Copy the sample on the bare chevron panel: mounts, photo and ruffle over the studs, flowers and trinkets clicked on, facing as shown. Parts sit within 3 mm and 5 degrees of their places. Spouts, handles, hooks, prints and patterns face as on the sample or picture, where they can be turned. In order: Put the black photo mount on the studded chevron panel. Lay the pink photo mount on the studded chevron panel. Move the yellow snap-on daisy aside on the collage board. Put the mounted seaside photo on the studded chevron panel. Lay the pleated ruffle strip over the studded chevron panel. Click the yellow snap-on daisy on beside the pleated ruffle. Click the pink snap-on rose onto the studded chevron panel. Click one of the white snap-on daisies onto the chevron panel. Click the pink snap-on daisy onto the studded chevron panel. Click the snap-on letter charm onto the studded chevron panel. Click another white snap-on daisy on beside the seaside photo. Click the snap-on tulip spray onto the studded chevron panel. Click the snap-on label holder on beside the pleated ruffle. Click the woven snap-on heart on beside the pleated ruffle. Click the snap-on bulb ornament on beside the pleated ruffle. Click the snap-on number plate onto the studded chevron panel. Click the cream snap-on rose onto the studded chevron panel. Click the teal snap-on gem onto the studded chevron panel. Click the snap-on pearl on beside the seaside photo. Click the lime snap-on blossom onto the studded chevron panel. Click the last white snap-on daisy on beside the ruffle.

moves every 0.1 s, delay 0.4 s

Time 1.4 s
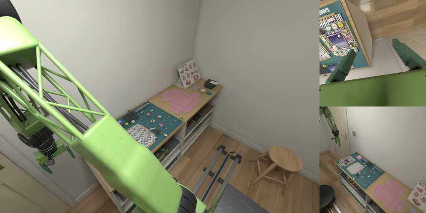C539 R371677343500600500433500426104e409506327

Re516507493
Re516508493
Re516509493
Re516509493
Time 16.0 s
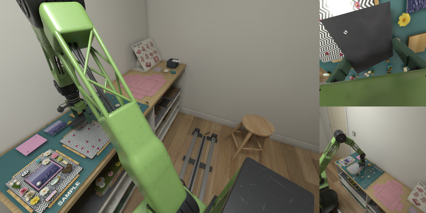C539 R383654401499600501409499542103e436500353

R503506496
hold
R500500500
hold
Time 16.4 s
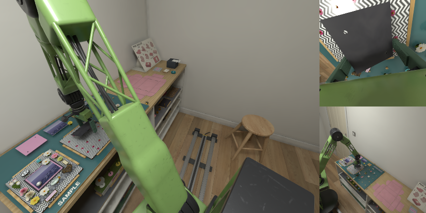C539 R395656387500600501409499542103e441495347

hold
hold
R500504500
R500508499
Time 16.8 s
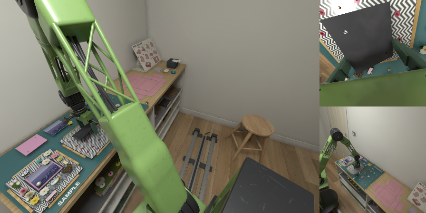C539 R396658386500600500409500542103e440495347

R500509500
R500507500
R500505500
R499505500500500500495
R500504500
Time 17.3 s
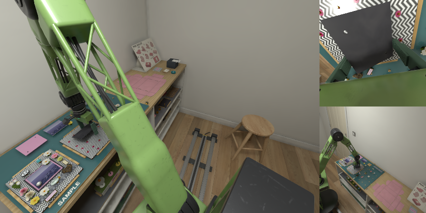C539 R396659386500600500409500542103e439496348

R500503500
hold
hold
hold
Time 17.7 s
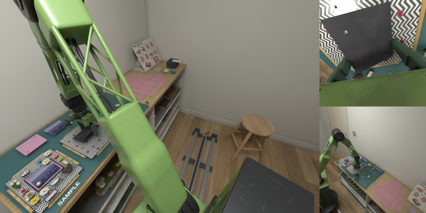C539 R396662386500600500409500542103e437497349

hold
R500500500500500500510
hold
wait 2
R500500500501500501500
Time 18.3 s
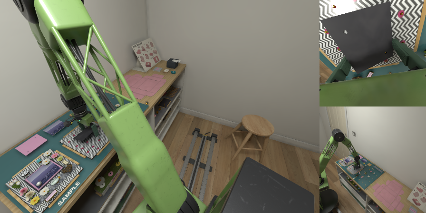C539 R396663386500600500409500542103e437498350

R500498500502500504500
R500496500502500506500
R501496500503500506500
R500496500503500506500
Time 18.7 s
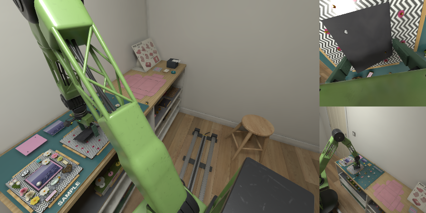C539 R396663386500600500409500542104e437498350

R501496499503500507500
R502496499503500506500
R503498499
R503499498501500502500
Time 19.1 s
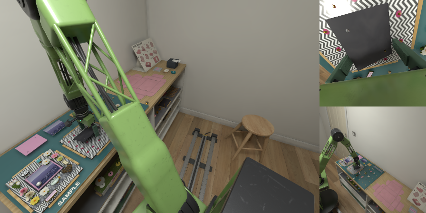C539 R396662386493600503410492542104e440496348

R503500499
R504499498500500500500
R504500498499500498500
R503499498498500497500
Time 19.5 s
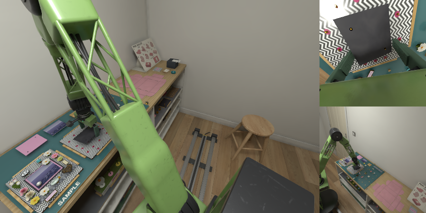C539 R397660385485599507411483542104e443494347

R501497499498500497500
R501496500499500497500
hold
hold
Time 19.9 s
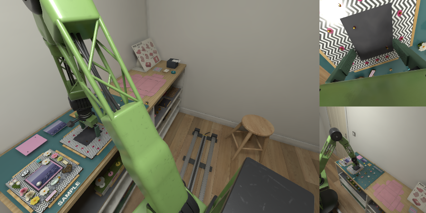C539 R398660385486599507411484542104e444493347

hold
hold
hold
R496493499499500499500
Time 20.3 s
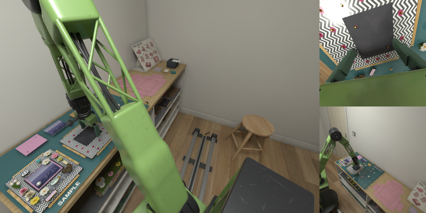C539 R399659385489599505410488542104e444493346

R490487497
R475484493499500499500
R460486490499500498500
R448492487499500497500
R441497485499500496500
R437500484498500496500
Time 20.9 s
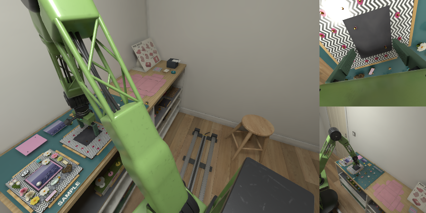C539 R397656384490599505410489542104e444492344

R437501484498500497500
R438500485498500497500
R438501484498500497500
R437500484498500497500
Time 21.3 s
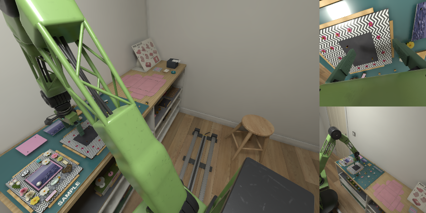C539 R376652379494600503410494542104e434495338

R439500484498499497500
R444502486498499497500
R454503488499500498500
R470505493
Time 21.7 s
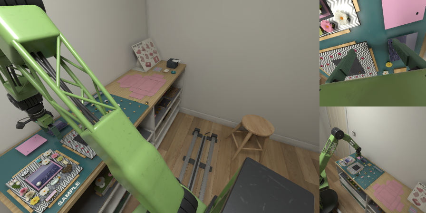C539 R349652372500600500410500543104e418503335

R485506496500500500500
R494505499
hold
R500500500500500500500
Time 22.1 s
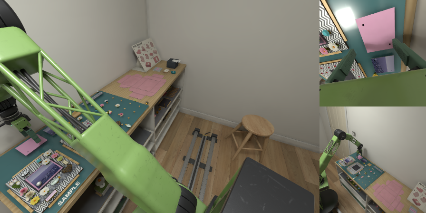C539 R326653366505600498409506542104e403514332

hold
hold
hold
R500506500
